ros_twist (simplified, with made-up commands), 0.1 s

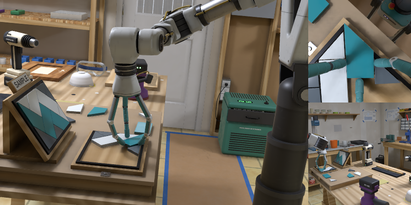R 461 -31 77, -10 -8 -99, -14 99 -7, 46, tips 0 -34 199, 31 19 200, -16 9 200. Base. Camera 450 1139 534, -4 -96 -28, -100 2 9

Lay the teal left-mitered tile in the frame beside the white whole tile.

twist: {linear: {x: 0.000, y: 0.000, z: 0.000}, angular: {x: 0.00, y: 0.00, z: 0.00}}
gripper: {position: 0.053}
thumb: {thumb_x: 0.000, thumb_y: -0.018, thumb_z: -0.001}
index: {index_x: 0.017, index_y: 0.009, index_z: 0.000}
middle: {middle_x: -0.032, middle_y: 0.015, middle_z: -0.001}
cmd_vel: {linear: {x: 0.000, y: 0.000}, angular: {z: 0.00}}
